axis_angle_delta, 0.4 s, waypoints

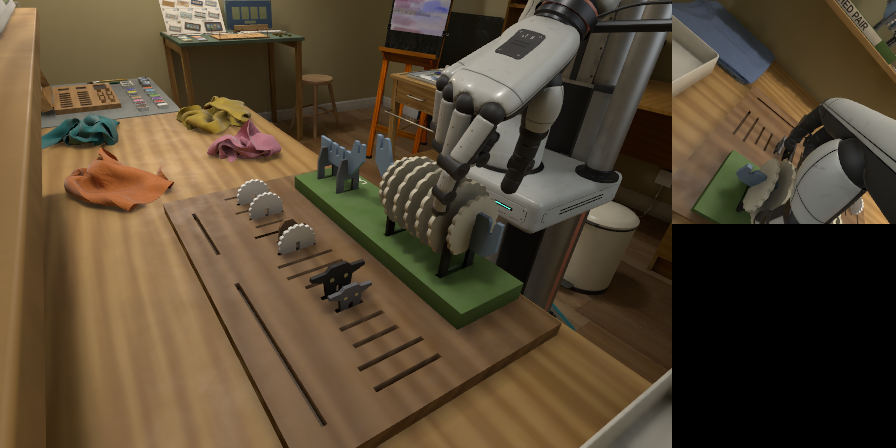R 520 288 181, 1 -9 -100, 100 0 1, 67, tips 22 6 177, 22 127 178, 9 62 105, -14 57 91, -31 56 83. Camera 912 583 405, -45 -72 -52, -86 52 3

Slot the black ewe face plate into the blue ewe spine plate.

position: 6.0 -3.0 3.9; rotation: 1.00 -0.06 0.01 1.8; gripper: 6.7; thumb: 0.0 0.0 0.0; index: 0.0 0.1 0.0; middle: 0.0 0.0 0.0; ring: 0.0 0.0 0.2; little: 0.1 -0.1 0.1
